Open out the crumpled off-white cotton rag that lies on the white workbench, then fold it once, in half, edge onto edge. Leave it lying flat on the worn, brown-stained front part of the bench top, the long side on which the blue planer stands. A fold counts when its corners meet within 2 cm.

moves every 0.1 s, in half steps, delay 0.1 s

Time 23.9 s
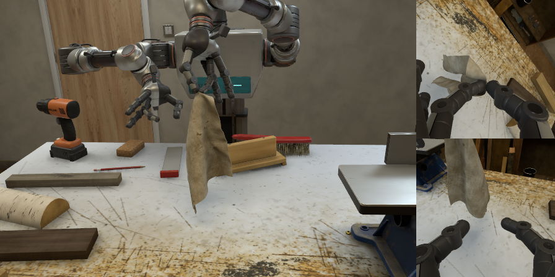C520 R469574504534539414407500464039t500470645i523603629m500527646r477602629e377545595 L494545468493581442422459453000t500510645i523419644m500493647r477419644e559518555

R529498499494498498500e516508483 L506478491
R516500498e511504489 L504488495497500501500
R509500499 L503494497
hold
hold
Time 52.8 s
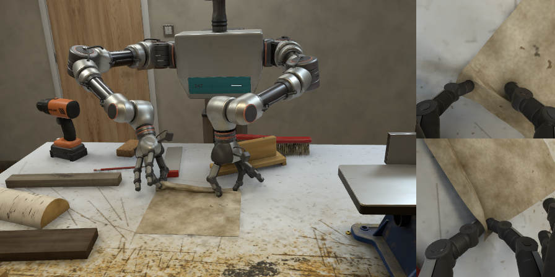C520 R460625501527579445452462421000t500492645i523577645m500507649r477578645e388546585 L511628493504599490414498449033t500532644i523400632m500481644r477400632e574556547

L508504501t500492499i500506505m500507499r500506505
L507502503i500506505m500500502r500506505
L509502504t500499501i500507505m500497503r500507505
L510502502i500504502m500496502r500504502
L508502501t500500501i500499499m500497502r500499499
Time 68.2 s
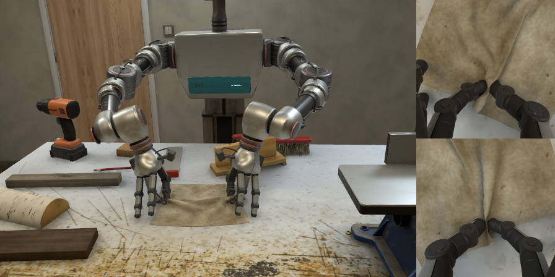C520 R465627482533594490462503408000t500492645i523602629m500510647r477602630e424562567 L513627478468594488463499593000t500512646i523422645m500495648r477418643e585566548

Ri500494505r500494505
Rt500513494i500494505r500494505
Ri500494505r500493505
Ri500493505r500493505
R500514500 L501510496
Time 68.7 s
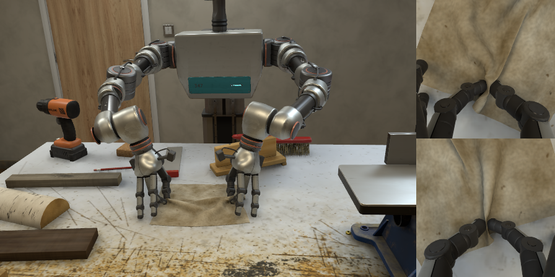C520 R465627482533594490462503408000t500492645i523593638m500509647r477592638e424562567 L513627478468594488463499593000t500512646i523422645m500495648r477418643e585566548

R500510500r500495503 L501506496
R500502500i500498501r500496502 L501498496
R500484500i500498501 L501482496
R500464500500500500500i500498501r500495503 L501462498
R503446499496500500500t500512494i500496502m500481491r500494503e480460503 L501446498496502500500t500485494m500520490r500502501
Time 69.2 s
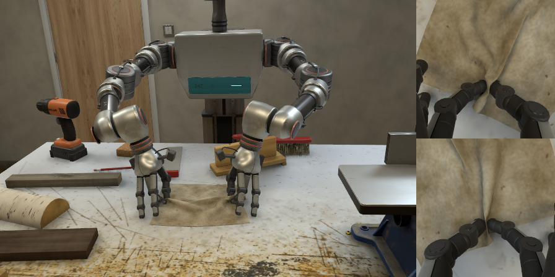C520 R465626482533594490462503408000t500491645i523588641m500509647r477587641e423561567 L513625478468594488463499593000t500512646i523422645m500495648r477420644e585565548

R501436496489502500500t500508497i500496502m500486495 L501436496488506502500t500489496m500514493r500502501e520466499
R502432490478506500500t500507497m500488495e454450514 L502430490481512503500t500491496m500512494r500501500e526456500
R503428482470508501500i500497501r500497501 L502426479473516504500i500499500r500499499e535462505
R503434475465506501500m500488495 L500434472465516506500t500490496m500514494
R502436462461504501500i500497501 L500438457462514504500
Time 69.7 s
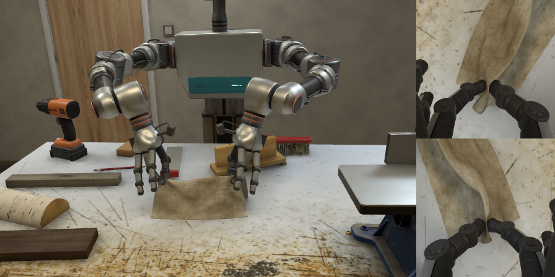C520 R466609479531591474459489410000t500491645i523583643m500509647r477581644e413548570 L513608475465591478470512595000t500512646i523422645m500495648r477422645e591556548

R501454444457504504500 L499454439460510503500t500489496m500516493
R499470428457502506500 L498468426456506502500t500490496i500501500m500514494r500501501
R498476419456502508500t500508496i500499501m500486494 L496476419454504501500t500489495m500516492
R497480417454502507500t500509496i500498501m500484493r500499501 L496480414454502503500t500487494m500517491
R497486417454502507500t500511495m500482492 L496486414453500505500t500486494m500519490
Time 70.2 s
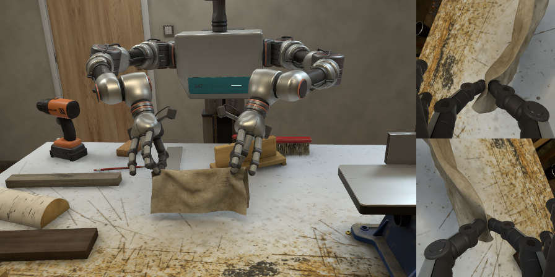C520 R466595460526573437458449425000t500491645i523580644m500509647r477579644e413544570 L513594455459573445478551583000t500512646i523422645m500495648r477421645e592554548

R494492418453502505500t500512495m500481491 L495492416453498505500t500485494m500521489
R493506420452504502500t500513494m500479490r500499500 L492506417453496509500t500484493m500523488
R491518425455506499500t500514493i500499500m500478489r500499500 L489518425458496513500
R493518448468506498500 L493518448470496510500
R495514470481504499500 L499514471483496506500
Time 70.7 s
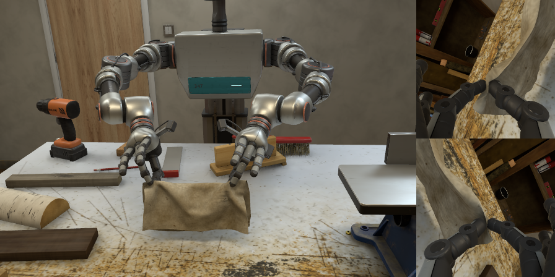C520 R464594440522544413458424451000t500491645i523578645m500509647r477578645e422555567 L511593434456544422473576559000t500512646i523422645m500495648r477422645e584562548

R499506480486502498500t500512495m500481491 L499506482487496506500t500486494m500520490
R496506483487502499500t500513494m500479490 L499504482487498506500t500487495m500519491r500501500
R504502480487502499500t500512495m500480491 L497506481488498504500t500491496m500513494
R504504480487504499500t500510495m500482492e538554502 L499510480488496504500t500490496r500500499
R494512487492504499500t500512494m500480490e530552506 L502510486492496503500t500491496i500499500r500498499e473534508
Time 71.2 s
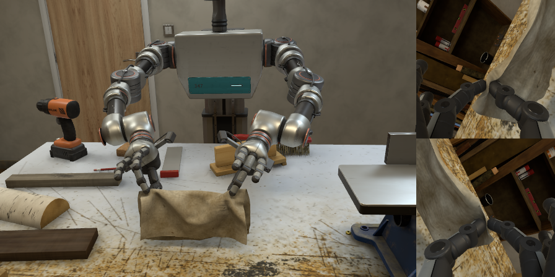C520 R464595433521531407456418463000t500491645i523577645m500509647r477578645e429566567 L510595428457532416468582547000t500512646i523422645m500495648r477423646e577570549

R484514496t500514494m500478489e516530504 L505506493t500490496m500515493e484522507
R494502500t500510495m500483492r500499500 L501502498497498501500t500491496m500513494
R500498500498502499500t500507497m500488495
Ri500501500r500501500 Li500499500r500499500
Ri500502500r500502499 Li500499499
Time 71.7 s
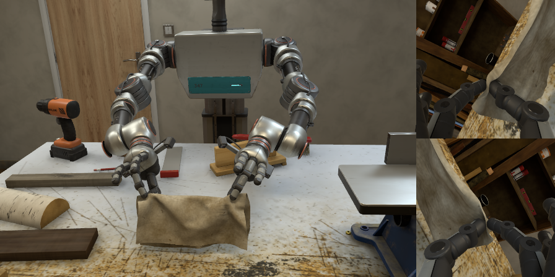C520 R463597432519528406455417467000t500491645i523577645m500509647r477577645e433573567 L510596426458527414465583543000t500512646i523421645m500495648r477421644e573574550

Rr500502499
Ri500501499r500502499 L499500502
hold
hold
hold
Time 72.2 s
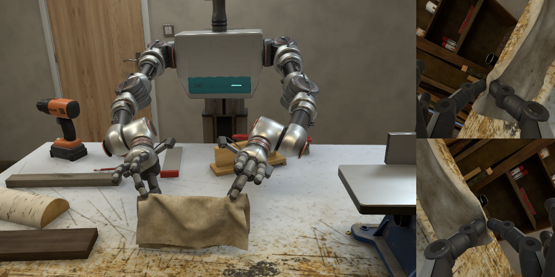C520 R463596432519527406455417467000t500491645i523579644m500509647r477580644e433573567 L510596426458527413465583543000t500512646i523420644m500495648r477420644e573574550

Ri500501500
hold
hold
hold
hold
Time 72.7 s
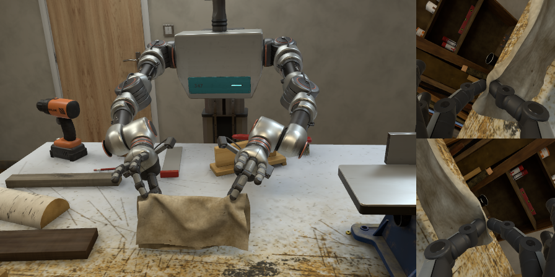C520 R463596432519527406455417467000t500491645i523580644m500509647r477580644e433573567 L510596426458527414465583543000t500512646i523420644m500495648r477420644e573574550

hold
hold
hold
hold
hold
